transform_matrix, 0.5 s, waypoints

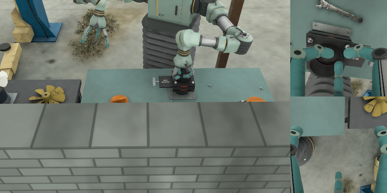R 432 -324 1072, 32 -9 -94, -9 -99 6, 142, tips 0 -82 147, 71 41 147, -71 41 147. L 463 213 1011, 5 1 -100, 92 -40 5, 23, tips 0 20 133, 16 -9 133, -17 -10 132. Base. Camera 1504 475 1979, -62 -28 -73, -41 91 -1
right matrix: 0.942 -0.086 0.324 0.432 -0.060 -0.994 -0.089 -0.324 0.330 0.064 -0.942 1.072; gripper: 0.142; thumb: 0.000 -0.082 0.147; index: 0.071 0.041 0.147; middle: -0.071 0.041 0.147
left matrix: 0.399 0.915 0.053 0.463 0.917 -0.400 0.006 0.213 0.026 0.046 -0.999 1.011; gripper: 0.023; thumb: 0.000 0.020 0.133; index: 0.016 -0.009 0.133; middle: -0.017 -0.010 0.132
base: 0.000 0.000 0.000

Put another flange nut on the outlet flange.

right matrix: 0.942 -0.086 0.325 0.431 -0.059 -0.994 -0.090 -0.322 0.331 0.066 -0.941 1.073
left matrix: 0.737 0.654 0.172 0.372 0.649 -0.755 0.091 0.396 0.189 0.044 -0.981 0.981; index: 0.016 -0.009 0.132
